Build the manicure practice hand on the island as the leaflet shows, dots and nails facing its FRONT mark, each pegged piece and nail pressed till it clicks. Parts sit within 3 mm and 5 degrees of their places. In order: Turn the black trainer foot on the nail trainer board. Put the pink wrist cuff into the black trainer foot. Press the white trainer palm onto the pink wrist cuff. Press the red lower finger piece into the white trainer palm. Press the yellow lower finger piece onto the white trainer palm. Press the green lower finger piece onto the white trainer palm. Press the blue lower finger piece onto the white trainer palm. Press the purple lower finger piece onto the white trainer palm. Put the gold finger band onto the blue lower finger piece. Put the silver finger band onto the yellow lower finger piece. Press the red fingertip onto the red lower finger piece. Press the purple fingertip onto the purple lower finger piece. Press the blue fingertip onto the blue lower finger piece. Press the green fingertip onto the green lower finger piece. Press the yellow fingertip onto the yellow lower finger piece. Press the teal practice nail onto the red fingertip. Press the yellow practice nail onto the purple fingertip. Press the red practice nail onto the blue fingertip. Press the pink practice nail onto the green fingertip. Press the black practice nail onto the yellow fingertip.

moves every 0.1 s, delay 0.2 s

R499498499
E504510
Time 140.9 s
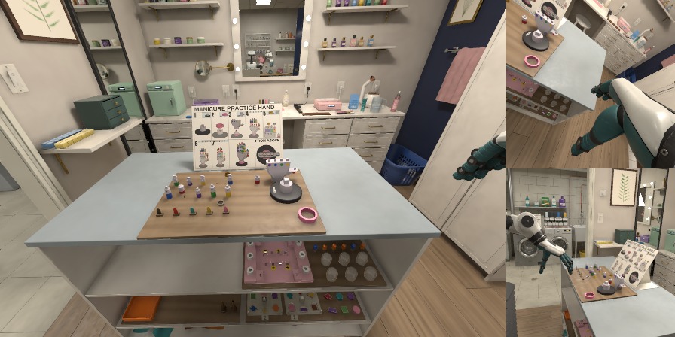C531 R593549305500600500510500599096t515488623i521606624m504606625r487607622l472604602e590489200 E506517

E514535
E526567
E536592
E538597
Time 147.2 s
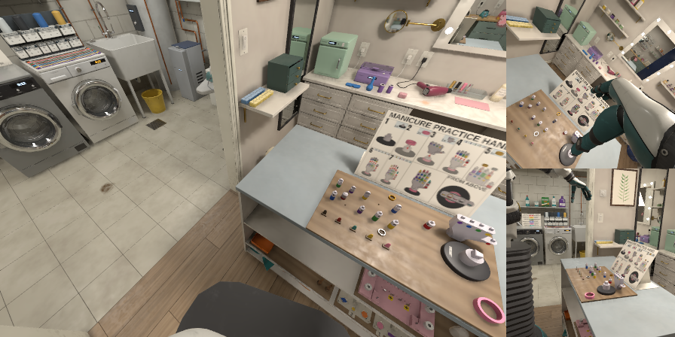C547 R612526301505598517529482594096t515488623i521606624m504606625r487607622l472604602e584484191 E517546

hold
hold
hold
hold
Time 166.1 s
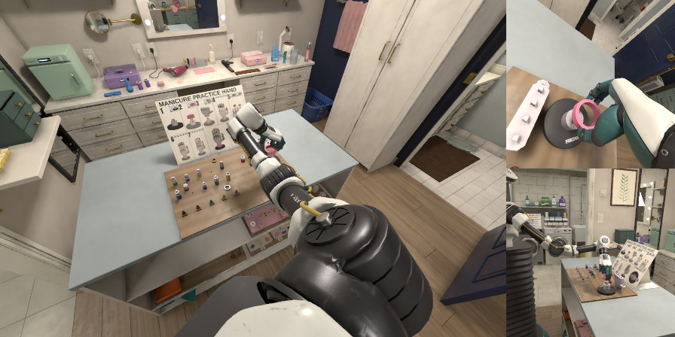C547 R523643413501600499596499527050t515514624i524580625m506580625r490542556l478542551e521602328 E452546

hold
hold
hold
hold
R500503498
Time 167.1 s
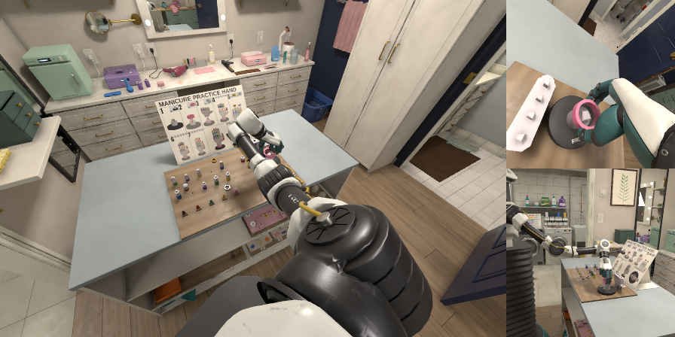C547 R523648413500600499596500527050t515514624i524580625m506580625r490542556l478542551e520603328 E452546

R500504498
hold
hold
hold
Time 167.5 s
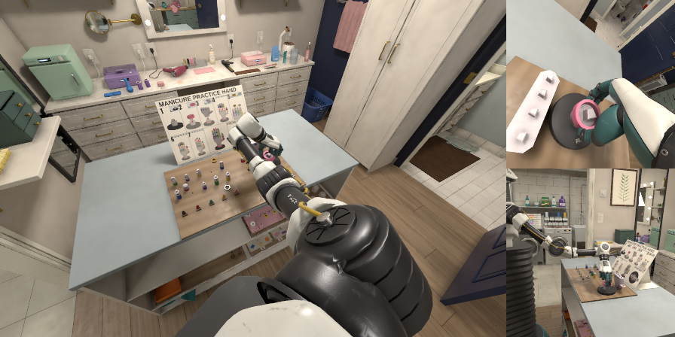C547 R523652413500600499596500527050t515514624i524580625m506580625r490542556l478542551e519603327 E452546

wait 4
R501504498
R501511498
R500514498
R499512498
R500506498
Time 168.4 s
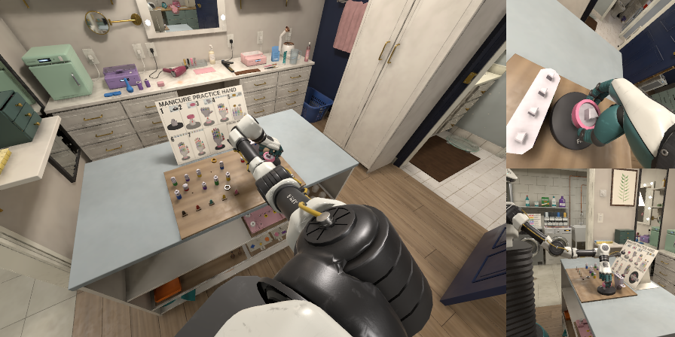C547 R523655413500600499596500527050t515514624i524580625m506580625r490542556l478542551e518604327 E452546

hold
hold
Rt501514498i499493499m500494498
Rt500505500i500498500m500498500
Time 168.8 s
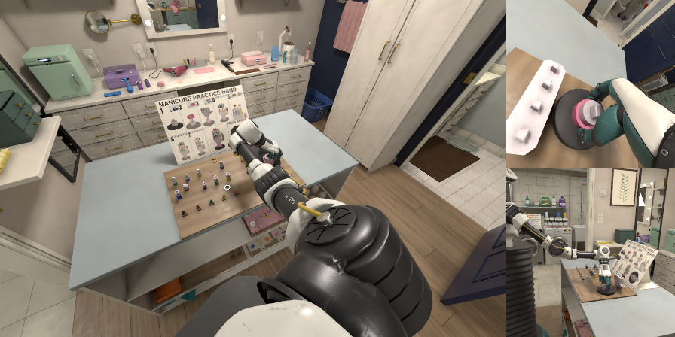C547 R523658413500600499596500527050t515514624i524580625m506580625r490542556l478542551e517604327 E452546

Rt500499500i500501500m500501500
Rt500497500i500503500m500503500
Rt500495500i500505500m500505500
Rt500492500i500508500m500508500r500500503l500498504
Rt500494500i500506500m500506500r500499504l500499503
Rr500498507l501498506
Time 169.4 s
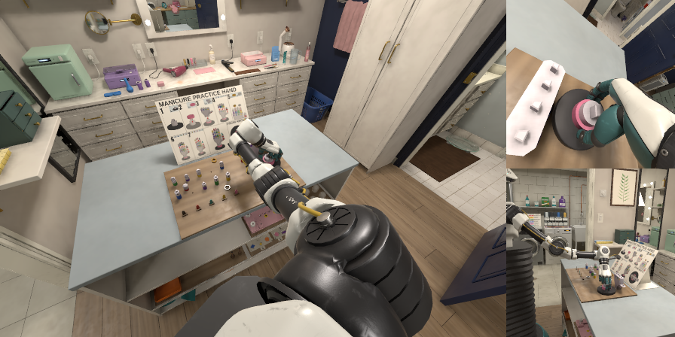C547 R523658413500600499596500527059t515510624i524584625m506584625r490542556l478542551e517604327 E452546

R500497499r500500504l501500503
R500492499r500500504l500500503
R500484498r500500502l500500502
R500474498500498500500t500501500r500500502
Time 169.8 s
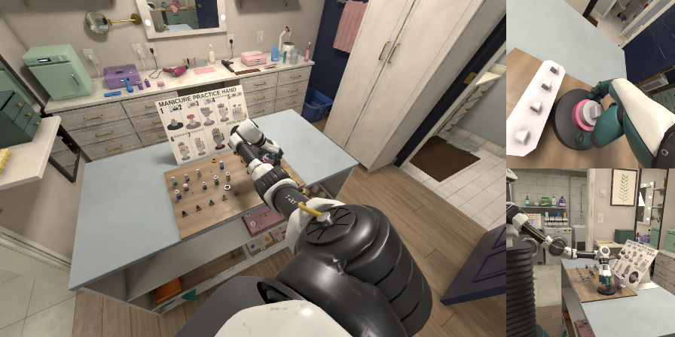C547 R523658413500600499596500527069t515505624i524589625m506589625r490541563l478540557e517603327 E452546

R500467498500494500500r500500502
R499465500500484500500l500500501
R498467501500474500500r500499501
R496473504500467500500
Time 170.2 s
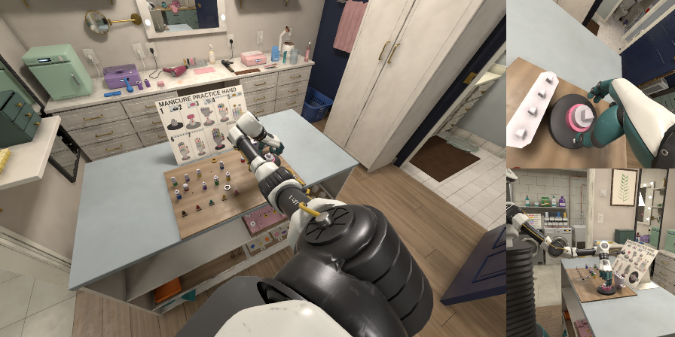C547 R522648413500600499595500532068t515505624i524589625m506589625r490541565l478540558e521604327 E452546

R493478508500466501500
R489482512500466501500
R486483515501466500500
R483484518501466500500
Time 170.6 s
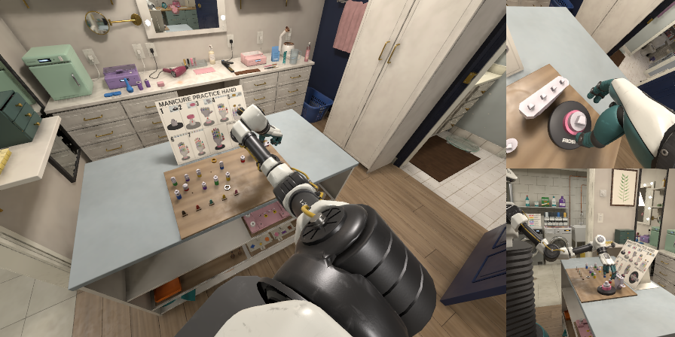C547 R520639416500600499572501569068t515505624i524589625m506589625r490540566l478540559e531607325 E452546

R482485519500467501500
R483486519500467501500
R485489517501466501500
R488493514501466501500
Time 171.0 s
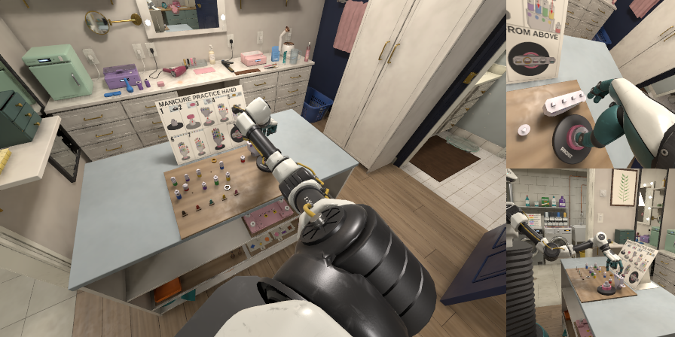C547 R514633423500600499534501594068t515505624i524589625m506589625r490540566l478540559e535605327 E452546

R490494512501466501500
R491500509501466501500
R493506506501467501500
R496511503500473501500
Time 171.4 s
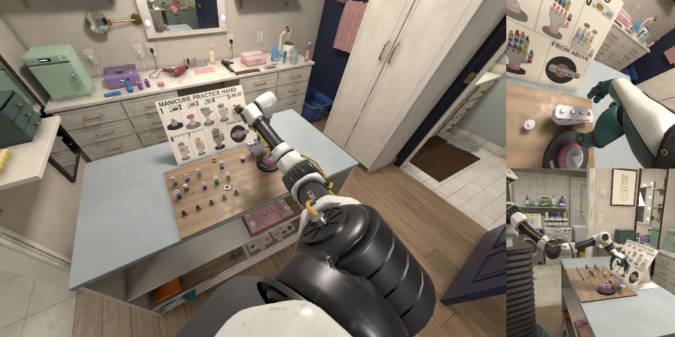C547 R509631429500600500488500599068t515505624i524589625m506589625r490540566l478540559e538600330 E452546

R499512501500481501500
R500509499500490500500
hold
hold
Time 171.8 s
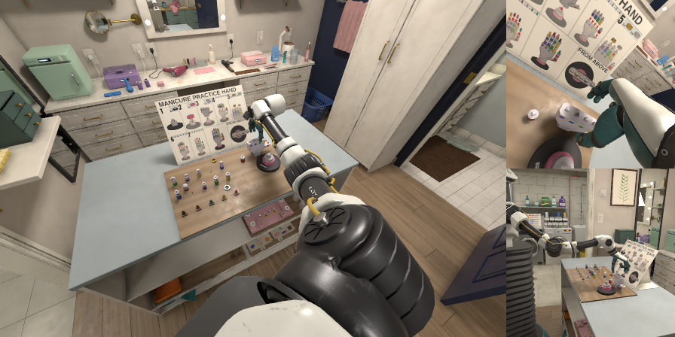C547 R507636431500600500456500590068t515505624i524589625m506589625r490540566l478540559e538597332 E452546

hold
hold
R500504499t500506500i500494500m500494500
R500511499t500512500i500488500m500488500
R499518499t500512500i500488500m500488500
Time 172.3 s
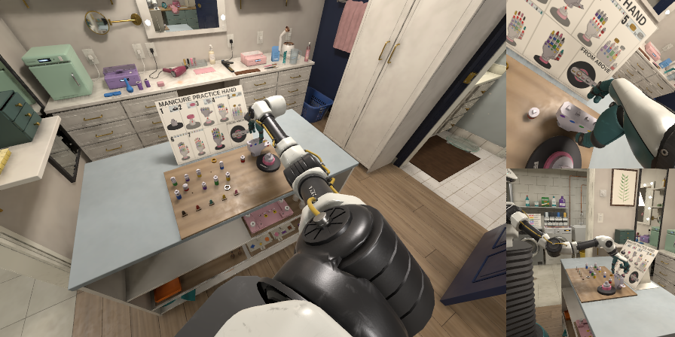C547 R507637431500600500455500589068t515506624i524589625m506588625r490540566l478540559e538596332 E452546

R500520499t500505500i499498500m500498500
R500519498t501517497i499492499m500493498r500500498l501500499
R500515498t500502500i500497500m500497500r500500501l501499500
R500509498t501516497i499489499m500489498r500500499l501500499
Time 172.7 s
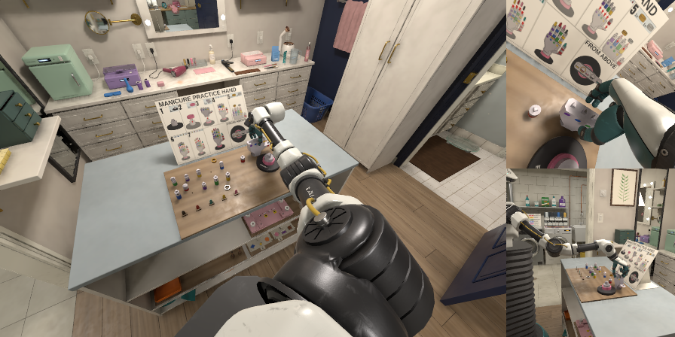C547 R507645431500600500455500589046t515517624i524578625m506578625r490540566l478540559e536598332 E452546

Rt500494501i500501500m500501501r500500501l500500501
Rt500494501l500500501
Rt499490501
Rt500496500
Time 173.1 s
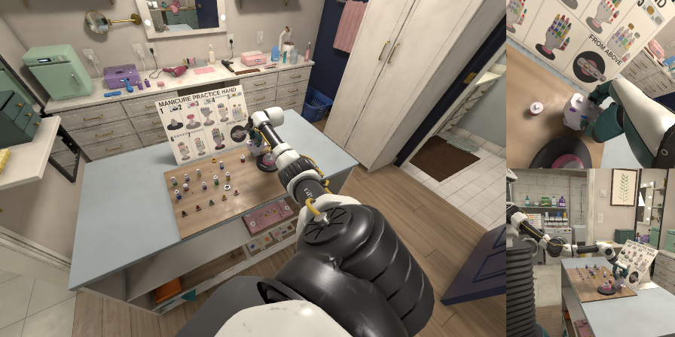C547 R507648431500600500455500589036t515522624i523573625m506573625r490540566l479539559e534598331 E452546

Rt500499500
Rt500501500
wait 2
Rt500512500i500489500m500488500
hold
Rt500511500i500489500m500487500
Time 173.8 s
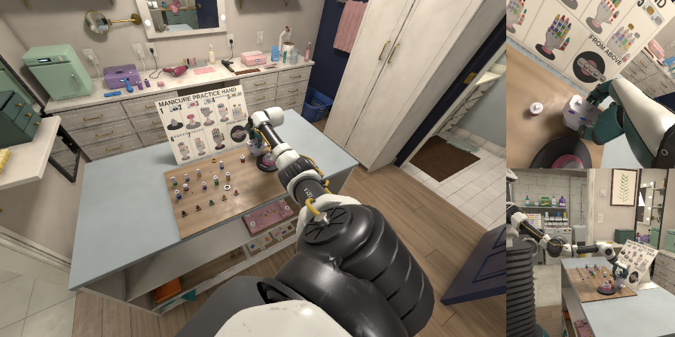C547 R507648431500600500455500589040t515519624i523574625m506575625r490540566l479539560e534598331 E452546

Rt501506498i500498499m500497498
Rt502523493i499492497m500490495r500500498l500500498
Rt504537484i498485494m499484491r500500497
Rt505540481i497481493m499481490l501500497
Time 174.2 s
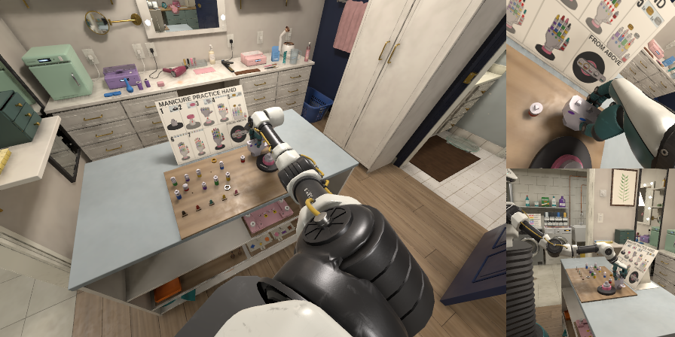C547 R507648431500600500455500589026t515526624i524567625m506566626r490540566l479539559e534598331 E452546

Rt505540481i497480493m499479490r500500497
R500494498t504539482i497479493r500500497l501501497
R500488498r500500497
R501478498501503500500r500500497l500500498
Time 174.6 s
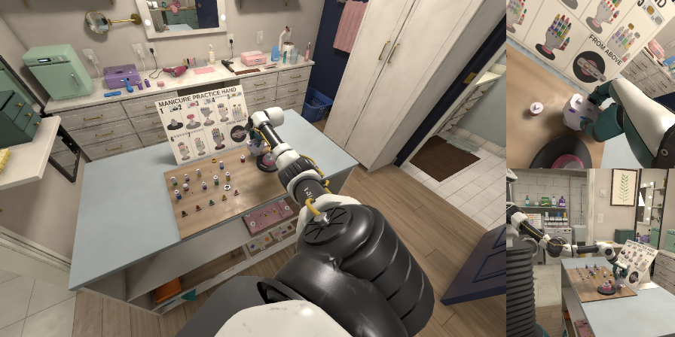C547 R507648431500600500455500589024t515527624i523567625m507566625r490540562l479539556e534598331 E452546

R502469497500509500500r500500497l500500498
R505463493500517500500
R509465486500525500500r500501498l500501498
R516468479500531500500
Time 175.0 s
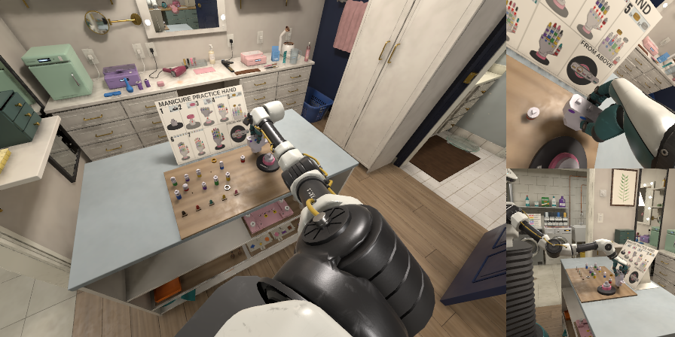C547 R508640431500600500462500592024t515527624i523566625m507566625r490540559l479540553e537598331 E452546

R522471473500533500500
R525474470500534500500r499501499l500501499
R525479469500534500500
R522487473500534500500
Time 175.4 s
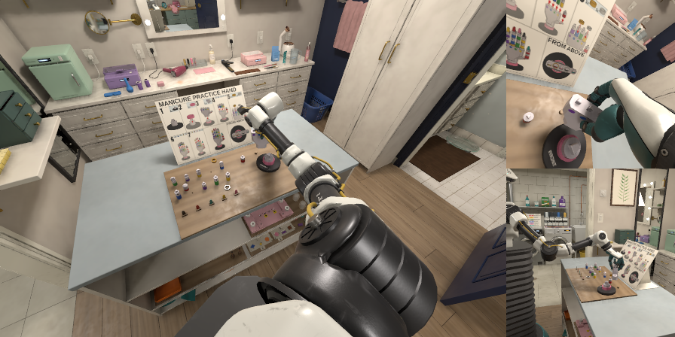C547 R515628421500600501508499600024t515527624i523566625m507566625r490541557l479541552e550600327 E452546

R517498479499533500500m498479491r500502499
R510508486499529500500
R504514492499520499500
R501513497499511499500
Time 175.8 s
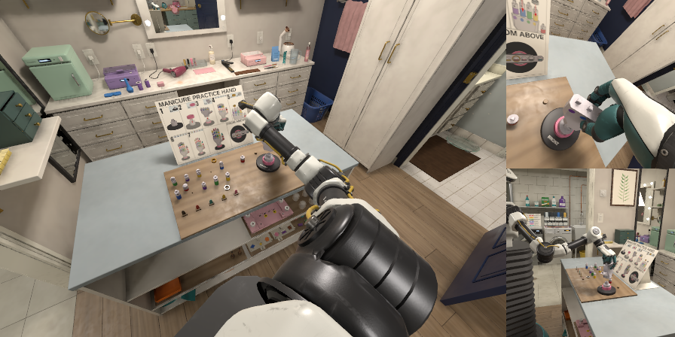C547 R522626414499600501546499589024t515527624i523566625m506566625r490542556l478542551e553601325 E452546

R500507498
hold
hold
hold
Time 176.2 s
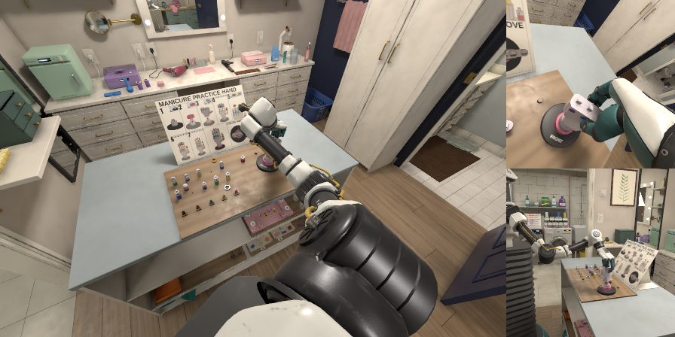C547 R523630413500600500558500582024t515527624i523566625m505566625r490543556l478542551e547605324 E452546

hold
R499501499501498499500
R499505499501497499500
R499507499
R500506499
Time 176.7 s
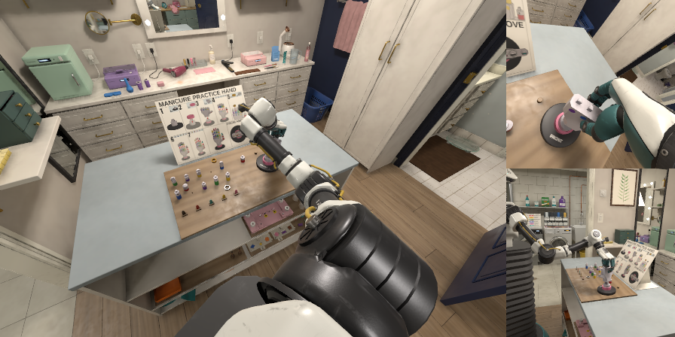C547 R523630413500600501557499582024t515527624i523566625m505566625r490543556l478542551e547605324 E452546

R500503498
hold
hold
hold
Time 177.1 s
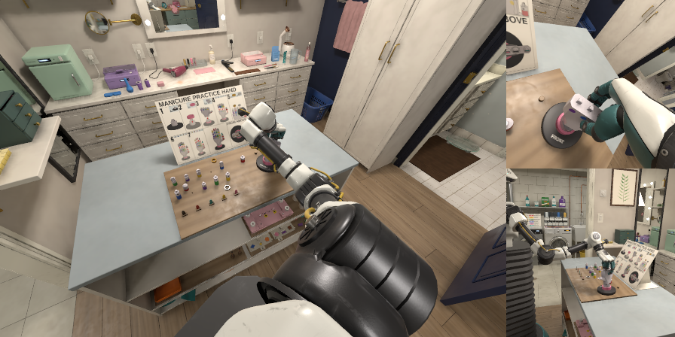C547 R522634413501600501555499583024t515527624i523566625m505566626r490543556l478542551e547606322 E452546

R500502499
R500507499
R500511498
R500510498
R500511498t503539482
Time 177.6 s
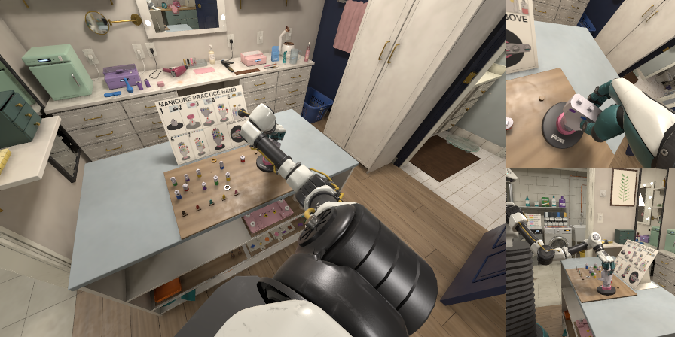C547 R523635413501600501555499583024t515527624i523566625m505566626r490543556l478542551e547607322 E452546

R500515498
R500516498t505539481
hold
hold
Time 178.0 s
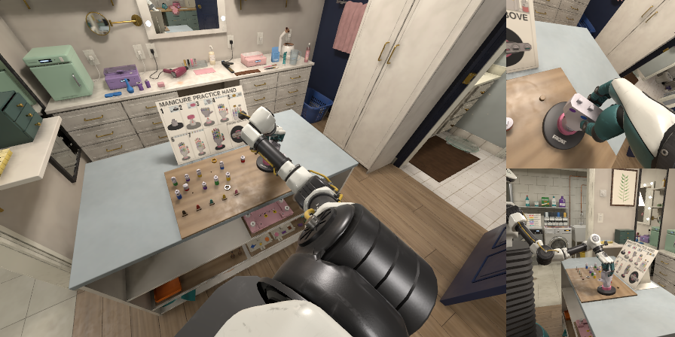C547 R523637414501600503555497583024t515527624i523567625m505566625r490543556l478542551e546608323 E452546

R500504498
R500495498
R500494498
hold
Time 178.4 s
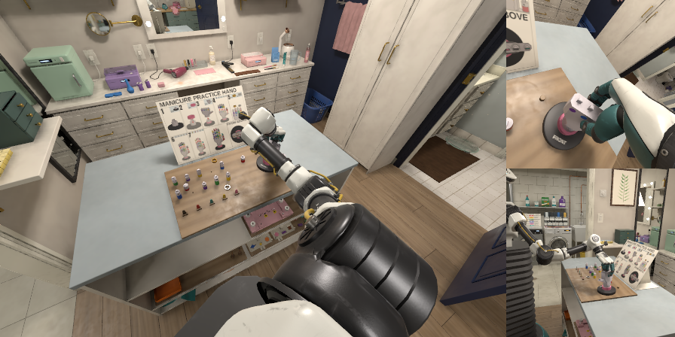C547 R523637414501600502555498583024t516527624i523566625m505566625r490543556l478542551e547607323 E452546

hold
Rt503531488i499485495m500485493
Rt501511498i500494499m500494498
Rt500499500i500501500m500501500
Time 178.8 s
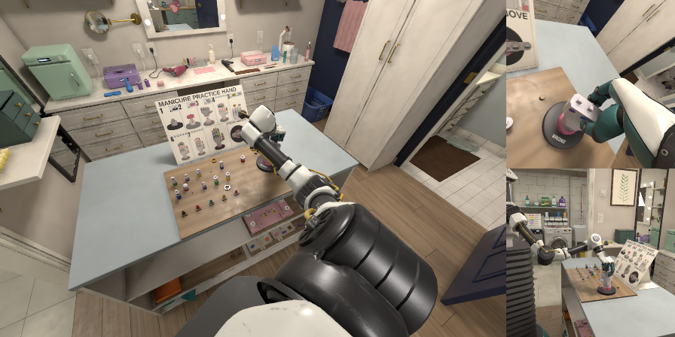C547 R523636412501600501555499583024t516527624i523567625m505566626r490543556l478542551e547607321 E452546

Rt500497500i499503500m500503500
Rt500495499i499504499m499504499
Rt499491500i500509500m500508499r500498503l500499501
Rt499494500i501507500m501506500r500498506l501498505
Rt499497501i501503500r500499504l500499504
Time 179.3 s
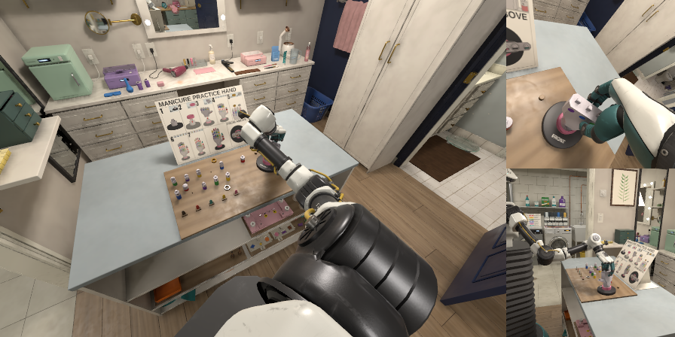C547 R523636413501600501555498583031t516524624i523570625m505569626r490543556l478542551e547607322 E452546

R499498499t500501500r500500502l500499503
R499493499r500500502l500500502
R500487499t500501500i500499500
R500478499r500500502
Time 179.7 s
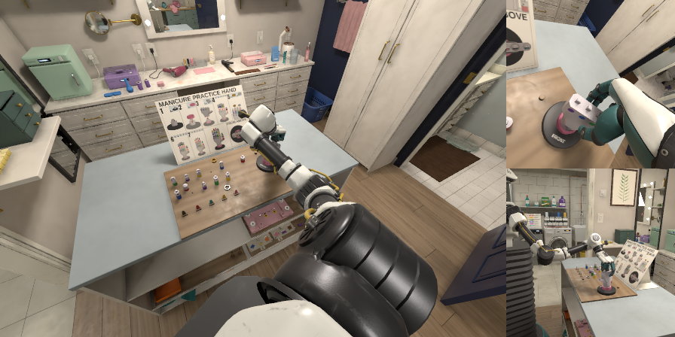C547 R523636413501600501555499583042t515518624i524576625m506575626r490541561l478540555e547607322 E452546

R500473498r500500502l500500502
R500474498r500500502
R500480499r500500502
R500488499l501500501
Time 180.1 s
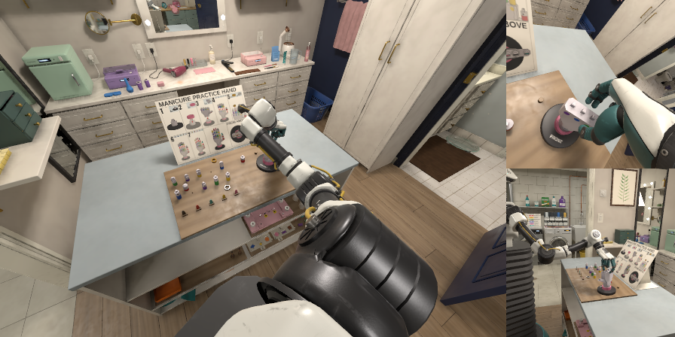C547 R523628413501600501555498583041t515519624i524575625m506575626r490541564l478540558e548604324 E452546

Rr500499501
Rr500499501
hold
Rl500499501
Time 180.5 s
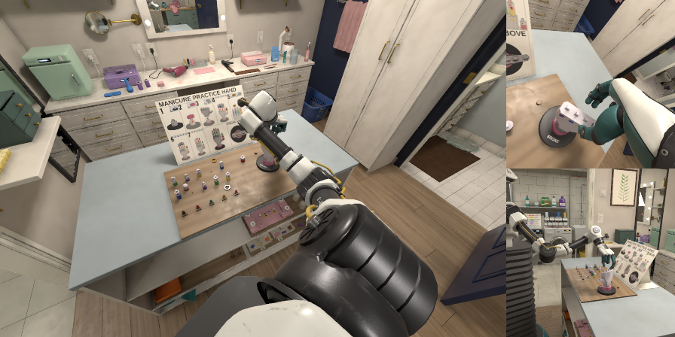C547 R523624413501600501555499583041t515519624i524575625m506575626r490540566l479539560e548603325 E452546

hold
hold
hold
R499498499
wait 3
Rt500499501i500502501m500499499
Rt500493501i499509502m499490495
Rt500482501i495520501m499477480
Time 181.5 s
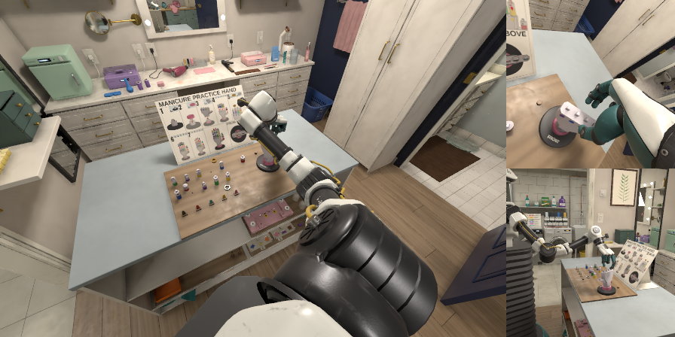C547 R522624413501600501555499583041t515519624i524575625m506575625r490540566l479539560e547603325 E452546

Rt500474499i495525498m500471461
Rt500477498i494521497m501480457
Rt500486497i495511497m501493473
Rm501499489
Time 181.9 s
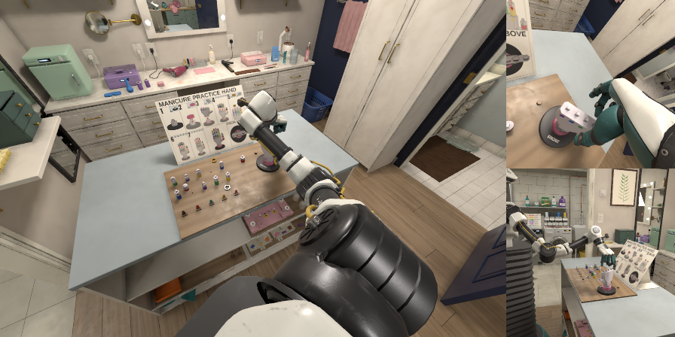C547 R522624413501600501555499583060t515497625i519598626m505546594r490540566l479539560e547603325 E452546

Rm500500496
Rm500500498
hold
hold
hold
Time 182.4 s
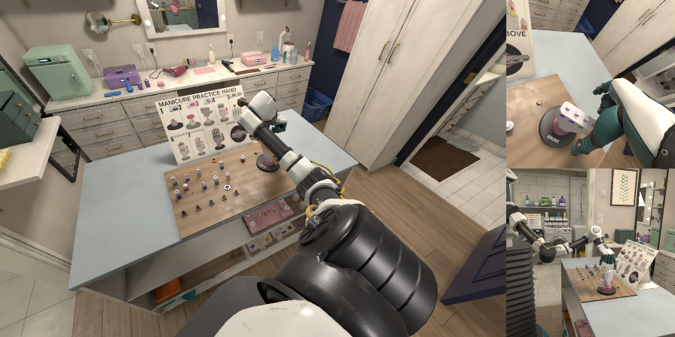C547 R522624413501600501555499583071t515488623i515606624m506544575r490540566l479539560e547603325 E452546

R497493499t500514502i500486502
R492489500t500518502i500482502
R479496501t500516501i500485501
R466508502500501500500t500511500i500489500
R456521503t500512500i500489500
R453528504500501500500t500514500i500489500
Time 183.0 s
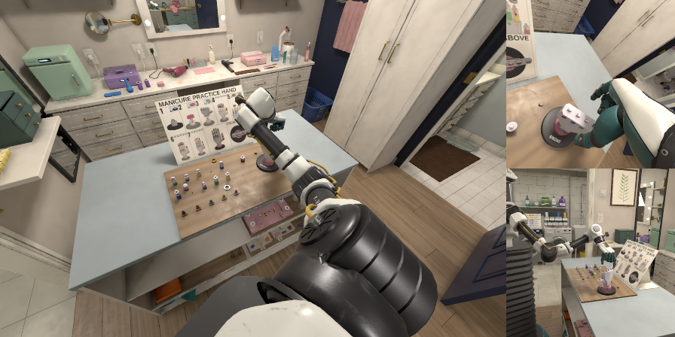C547 R517623414501600501556499583045t515505625i515588625m506544575r490540566l479539560e537605326 E452546

R456535503t500512500i500488500
R460537503t500509500i500495500
R467539502t500502500i500494500
R475538501500501501500t500503500
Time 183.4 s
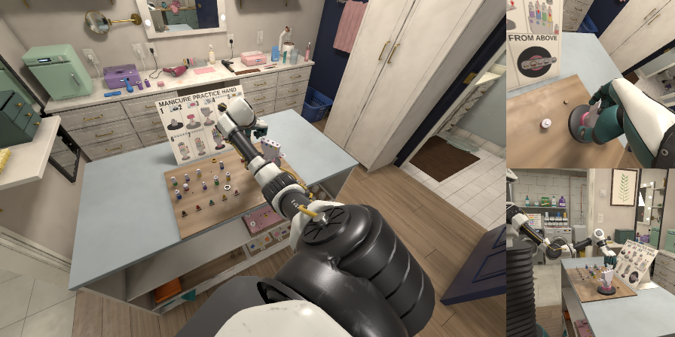C547 R500635415501600500557499582023t515520625i515574626m506544574r490540566l479539560e517608323 E452546

R486531500t500503499i500495499
R494521499t501513497i501487497m500500497r500500498l500501498
R499510499t500501500i500499500m500500499r500501500l500501500
R501503498i500503501m500500501r500500501
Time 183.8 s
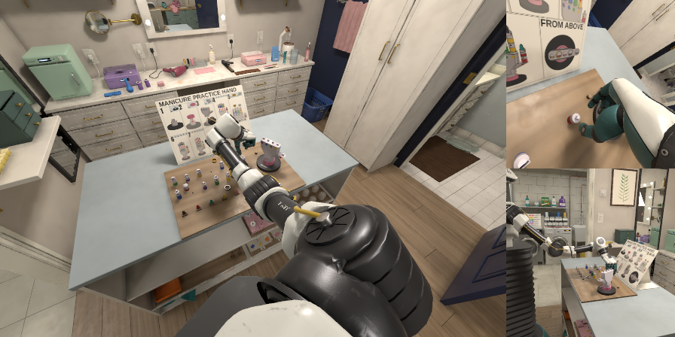C547 R491648416500600499557500582018t515523624i515570625m506544574r490540566l479539560e510607322 E452546

Rm500500502r500500501
hold
hold
hold
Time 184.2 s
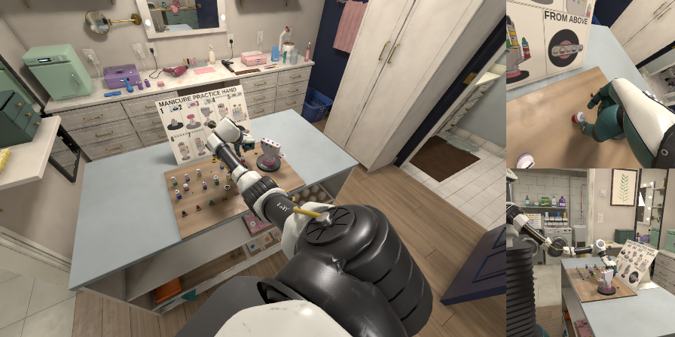C547 R491651416500600500557500582016t515525624i516568625m506544574r490540566l478540560e510608321 E452546

hold
hold
R501497499
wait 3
R501503499501502500500
R501509499501503500500
R501515499
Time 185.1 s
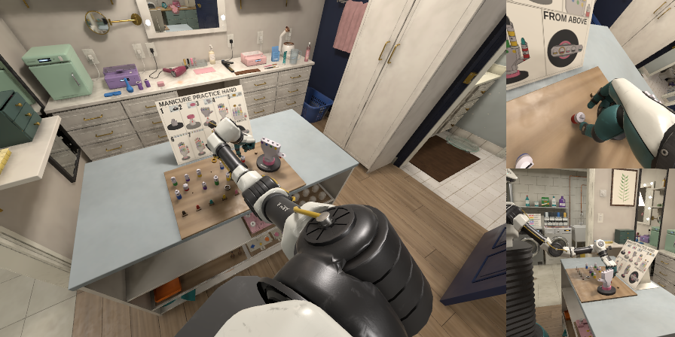C547 R491651416500600500557500582016t515525624i516569626m506544574r490540566l478540560e510608321 E452546

R500517499500501500500
R501516499
R500512498
R500506498
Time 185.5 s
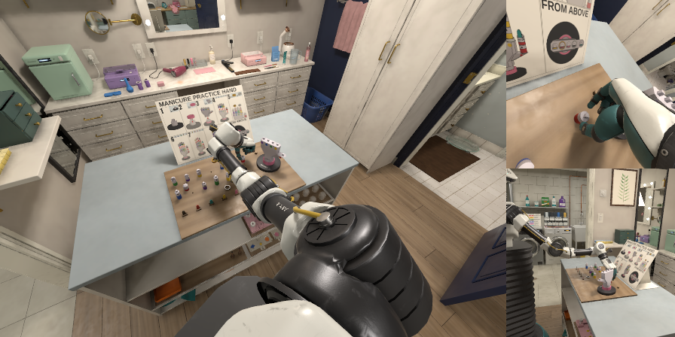C547 R492658417500600500560500580016t515525624i516569626m506544574r490540566l478540560e508607321 E452546

hold
hold
hold
hold
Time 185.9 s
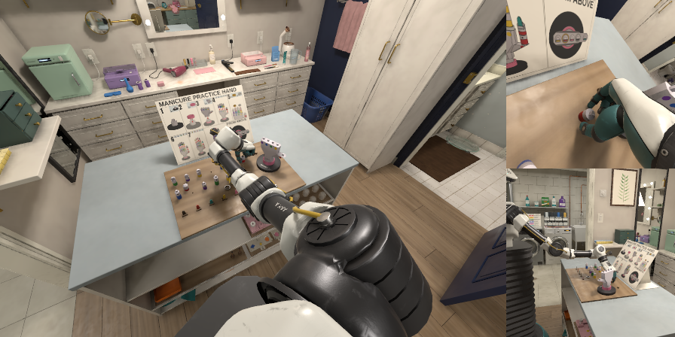C547 R492661417500600500560500580016t515525624i516569626m506544574r490540566l478540560e508608321 E452546

Rt500506500i499495500
hold
Rt500506500i500494500
Rt500505500i501494500
Rt500505500i501494500
Rt501510497i502489497m500500499r500500499l501500499
